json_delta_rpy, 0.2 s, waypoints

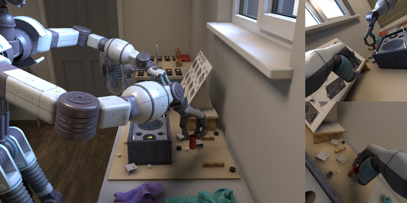R 805 -39 972, 1 -1 -100, 93 38 0, 28, tips 22 32 153, 34 78 155, 8 82 154. L 687 353 1037, 31 -36 -88, -58 67 -47, 23, tips 22 -37 153, 33 -80 155, 9 -80 155. Base. Camera 657 -1186 1588, -2 93 -37, 100 1 -3

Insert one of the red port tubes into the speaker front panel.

{"right": {"position": {"x": -24.9, "y": 3.9, "z": 53.0}, "rotation": {"roll": -0.1, "pitch": 0.5, "yaw": 7.0}, "grip": 0.12, "thumb": {"thumb_x": 2.3, "thumb_y": 28.3, "thumb_z": -8.7}, "index": {"index_x": -2.4, "index_y": -14.0, "index_z": -4.4}, "middle": {"middle_x": -0.4, "middle_y": -13.8, "middle_z": -5.1}}, "left": {"position": {"x": -0.7, "y": -0.6, "z": -0.6}, "rotation": {"roll": 0.2, "pitch": -0.1, "yaw": -0.5}, "thumb": {"thumb_x": 0.0, "thumb_y": 0.0, "thumb_z": -0.2}, "index": {"index_x": 0.0, "index_y": -0.4, "index_z": 0.1}, "middle": {"middle_x": 0.0, "middle_y": 0.1, "middle_z": 0.0}}}
